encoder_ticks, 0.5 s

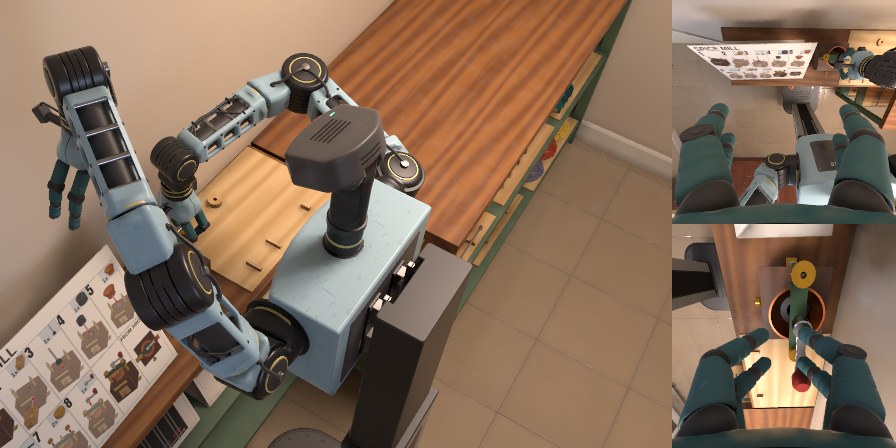R joints 102 23 -100 102 98 -85 77, 426 -38 202, 3 -5 -100, 100 1 3, 29, tips 19 -23 131, 19 23 133, -19 23 131, -19 -23 131. L joints 170 24 -138 71 -27 115 -61, 374 212 583, 0 0 -100, 0 -100 0, 112, tips 19 66 131, 19 -66 131, -19 -66 131, -19 66 131. Torso joints 774. Base. Camera -317 835 1572, 27 -59 -76, -85 -51 9
3213,2309,913,3211,3165,1079,2929,29,19,-23,131,19,23,133,-19,23,131,-19,-23,131,3979,2320,476,2852,1737,3356,1357,112,19,66,131,19,-66,131,-19,-66,131,-19,66,131,774,0,0,2048

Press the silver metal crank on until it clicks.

3299,2313,991,3240,3285,998,2962,112,19,-66,131,19,67,131,-19,66,132,-19,-66,131,3983,2322,476,2857,1738,3356,1359,112,19,66,131,19,-66,131,-19,-66,131,-19,66,131,774,0,0,2048
